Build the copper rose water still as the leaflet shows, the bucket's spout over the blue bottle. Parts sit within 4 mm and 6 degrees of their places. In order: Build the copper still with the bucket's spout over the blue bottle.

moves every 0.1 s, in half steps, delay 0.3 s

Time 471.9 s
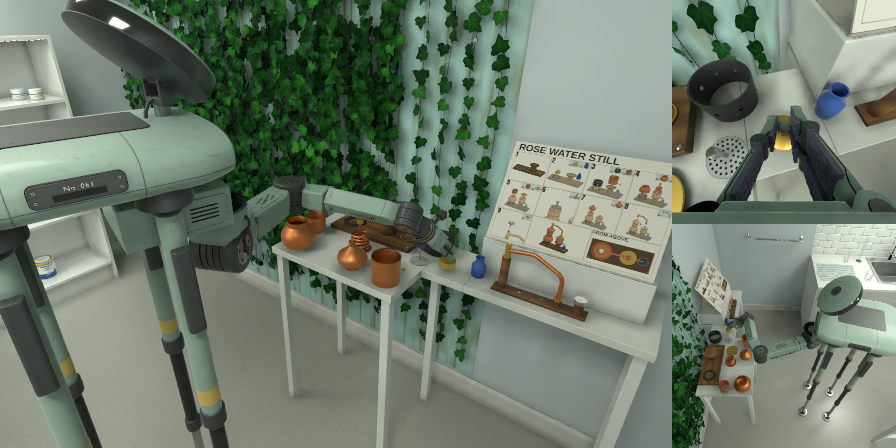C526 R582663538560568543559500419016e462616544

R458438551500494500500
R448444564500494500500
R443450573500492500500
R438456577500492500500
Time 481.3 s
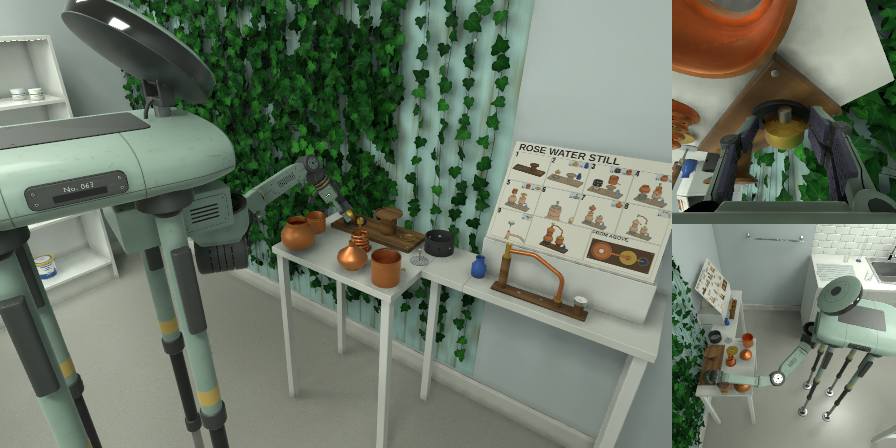C526 R506667621557582505495497600064e418632546

R500500500500500500478
R500500500
hold
hold
hold
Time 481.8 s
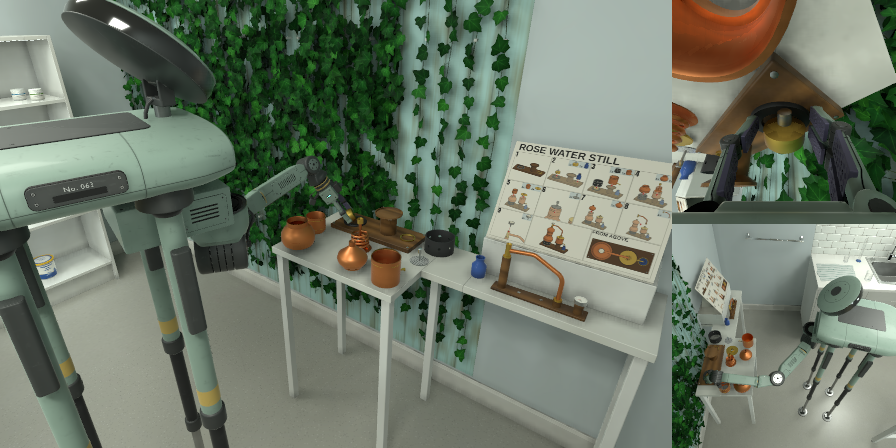C526 R506668621557582505495497600062e419633546

hold
hold
hold
R500492500
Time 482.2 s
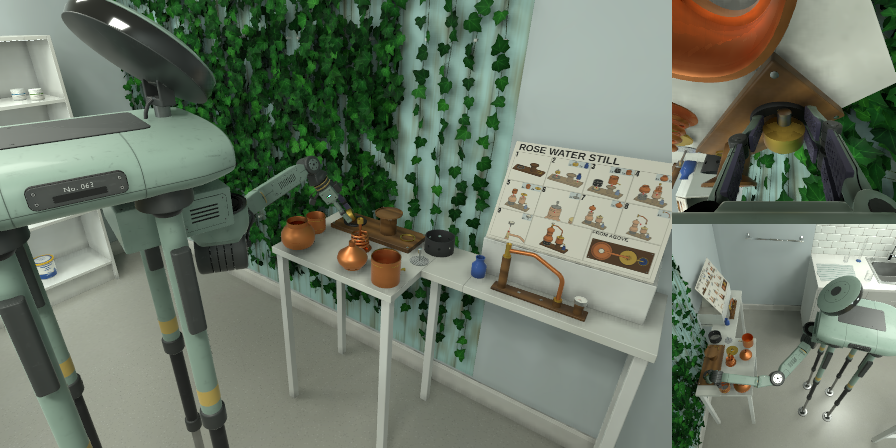C526 R506668621557582505495497600051e419633546

R500478500
R500466500
R500464500
R500472500
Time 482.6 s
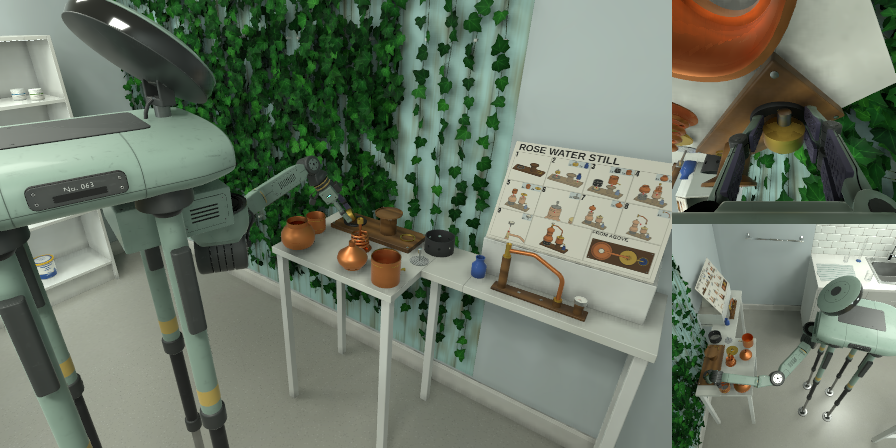C526 R506668621557582505495497600050e419633546

hold
hold
hold
hold
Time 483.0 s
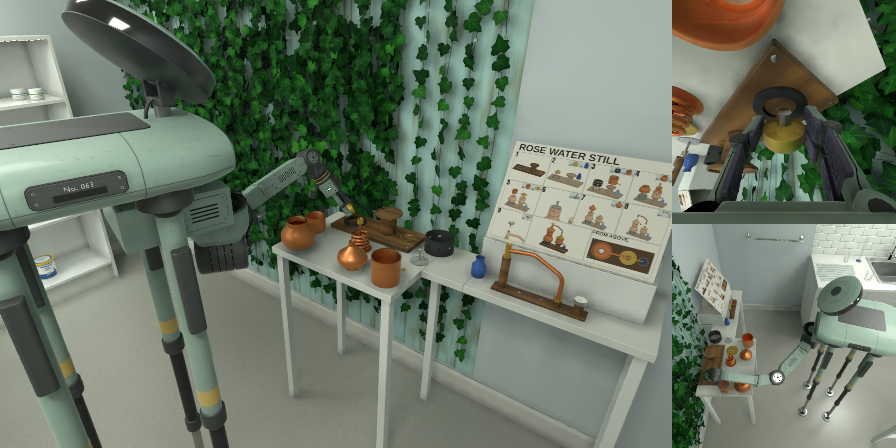C526 R506661621557582505495497600050e419629547

hold
R501494499503502503500
R503490497507506504500
R504492499513512507500
R503496500518516510500
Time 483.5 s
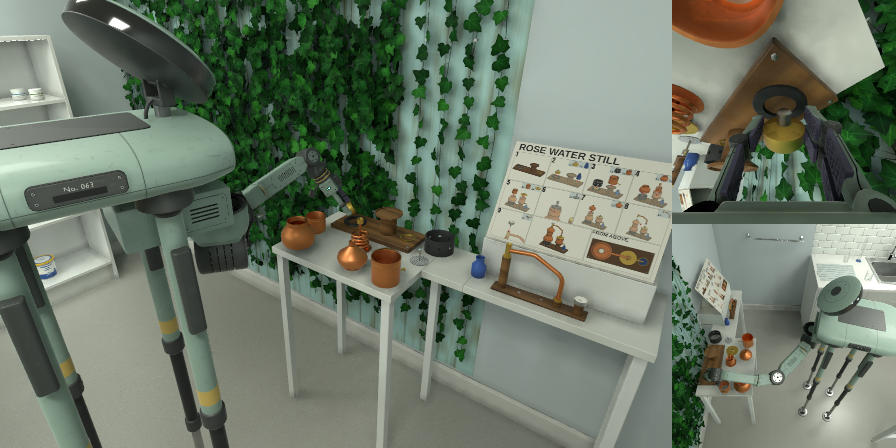C526 R506661621557582505495497600050e419629547

R504496499523518511500
R504496499526520514500
R504498499526522514500
R504498499526522514500
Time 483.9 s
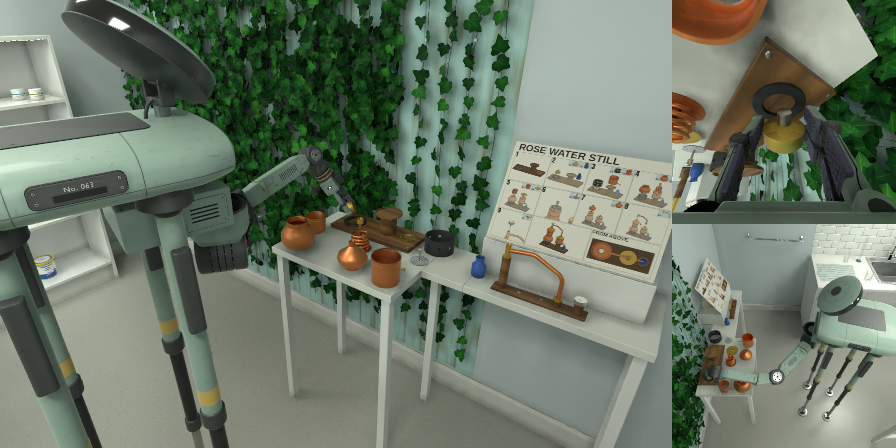C526 R507660621553584508504488599050e419627547

R501500499526522514500
R503498500526522514500
R503500500526522514500
R504500499526522514500
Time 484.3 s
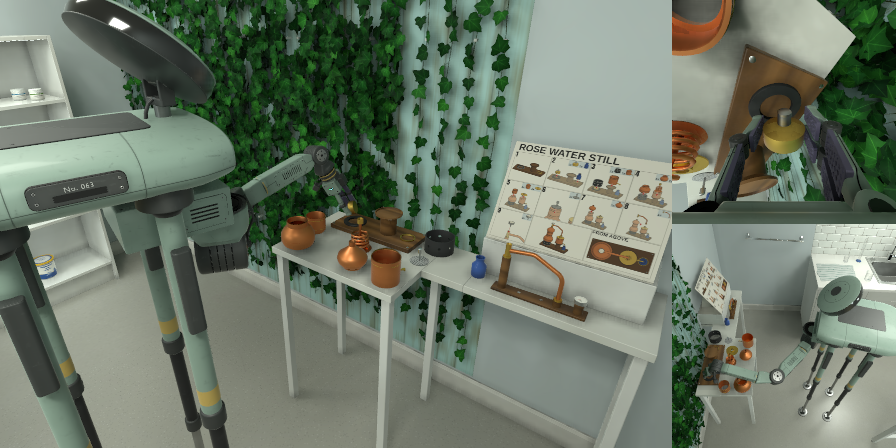C526 R508659621546587517521471593050e418625547

R503500500526522514500
R503498500526522514500
R503500500526522514500
R504500499527522515500
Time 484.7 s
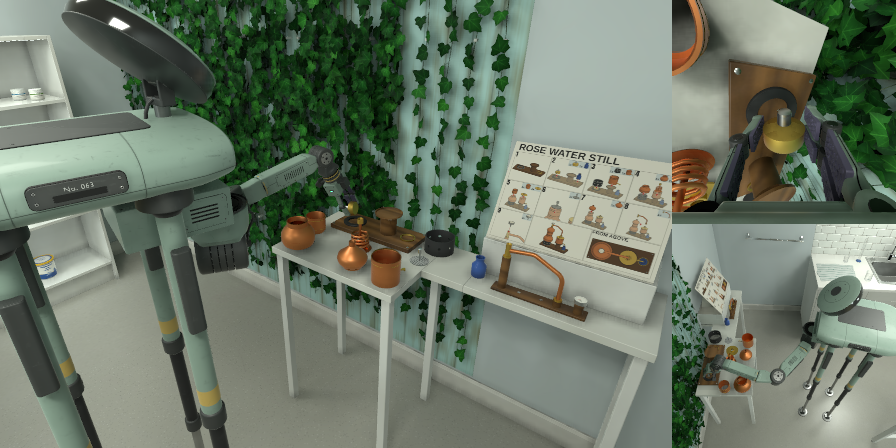C526 R508659621540588526540458581050e417623547

R504500499527522515500
R503500500526522514500
R503500500526522514500
R503500500526522514500
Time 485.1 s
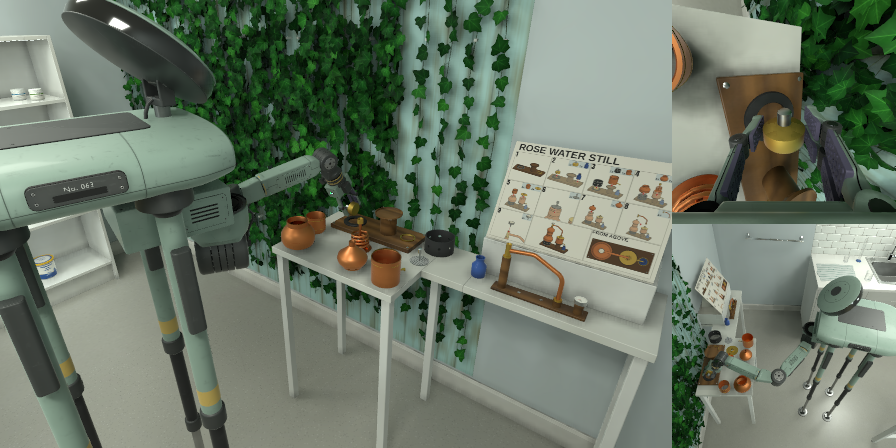C526 R509659621535586537558449564050e415622547

R503500500527522512500
R503500500526522514500
R504500499526522514500
R504500499526522514500
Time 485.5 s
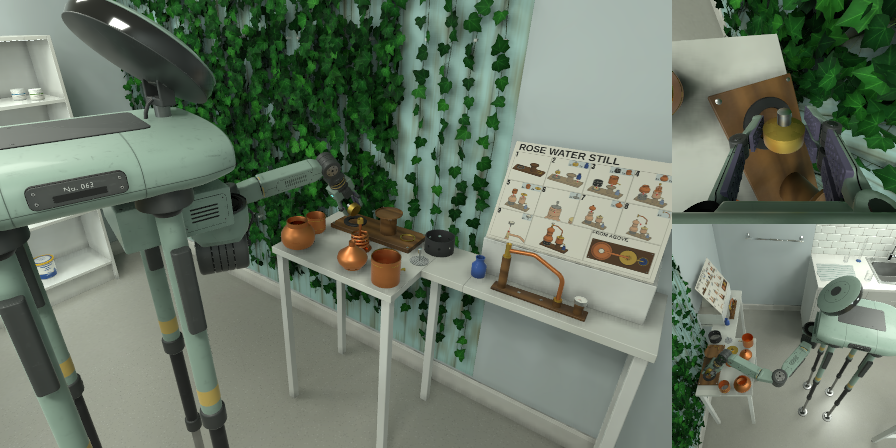C526 R510659621533581548572446543050e412621546

R503500500526522514500
R504500499526524514500
R504500499526522514500
R503500500527522515500
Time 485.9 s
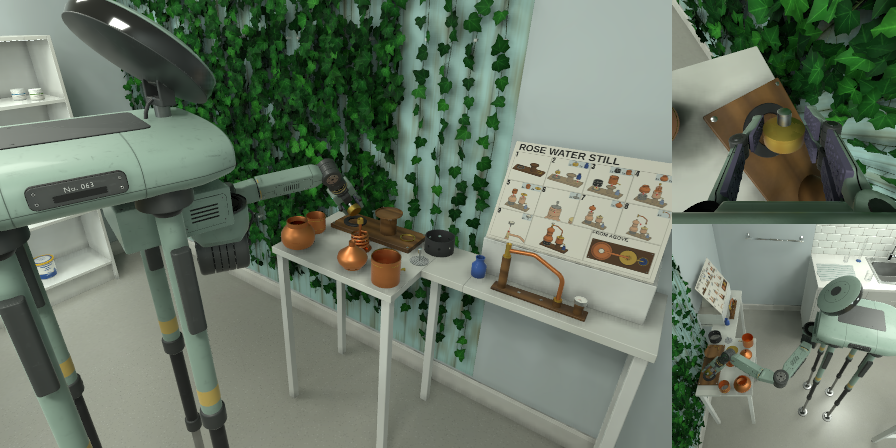C526 R511660621533575558583448519050e409620546

R503500500527522512500
R504500499526522514500
R504502499526522514500
R503500500526522514500
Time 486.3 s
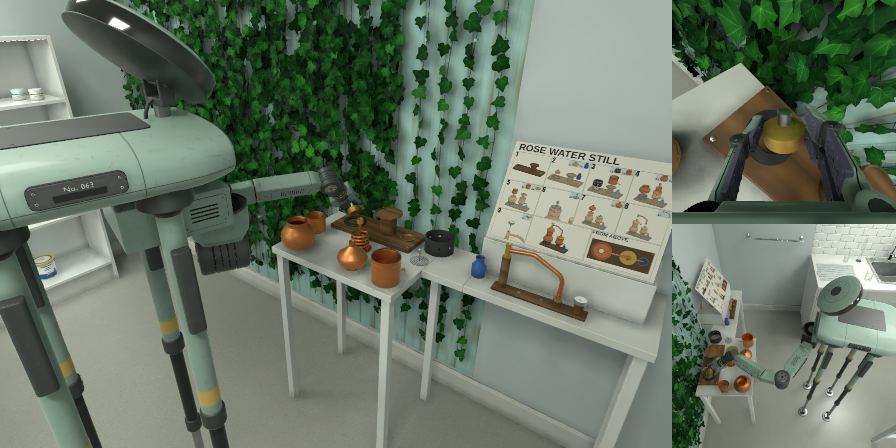C526 R512660621535567566590457495050e407619545

R504502499526522514500
R504500499526522514500
R504502499526522514500
R503502500526522514500
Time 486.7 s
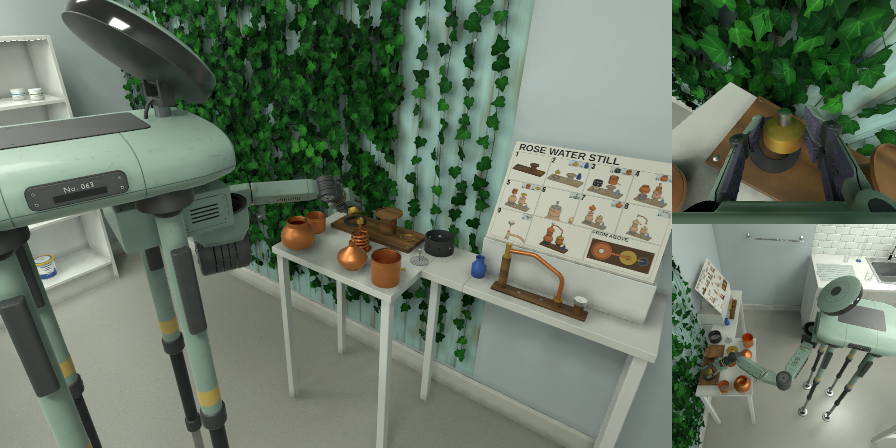C526 R512660621540557571591470473050e404619544

R503504497523520511500
R503506497521518510500e491498497
R504510499516512507500
R503510500509508506500
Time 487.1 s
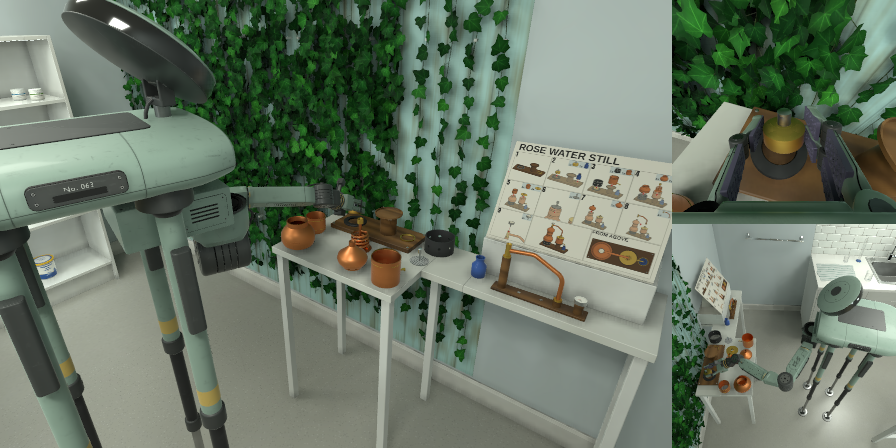C526 R513660620546548574588487454050e401620543

R501508499503504503500
hold
hold
hold
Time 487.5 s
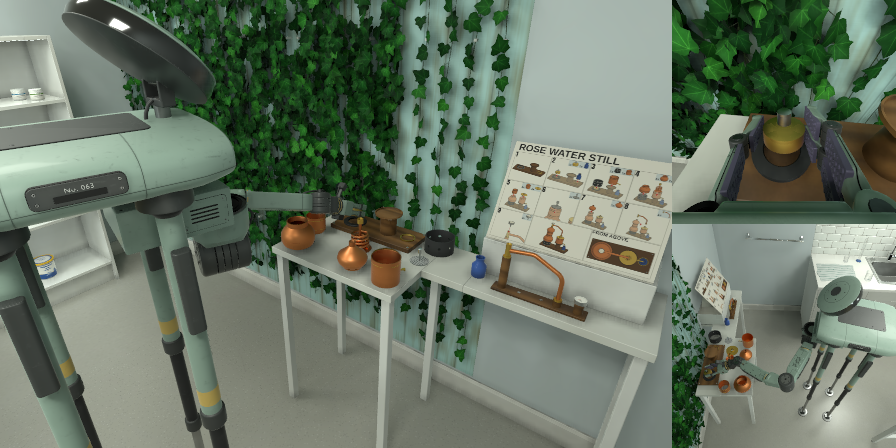C526 R514662620551543575583498444050e400620543

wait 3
R497506503
R496514504
R497518503
R500516500
R500514500
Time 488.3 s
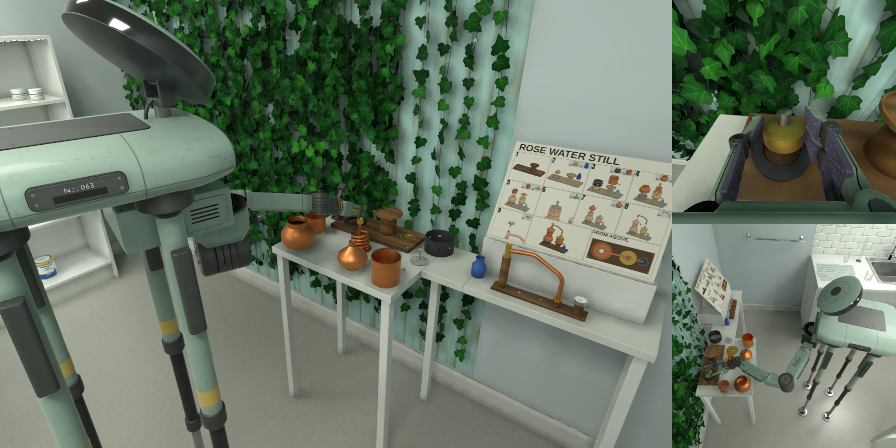C526 R514663620551543575583499444050e399621543

R500512500
hold
hold
hold
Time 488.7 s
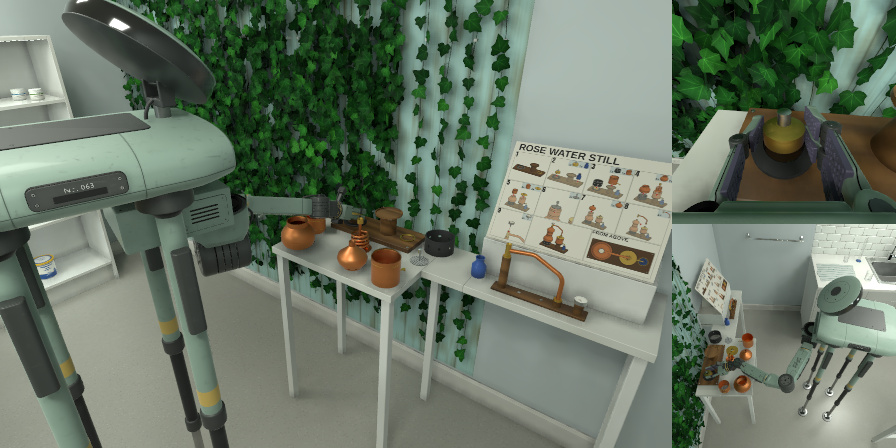C526 R514667620551543575583499444050e400624542

R497502500
hold
hold
R500502500501500501510
hold
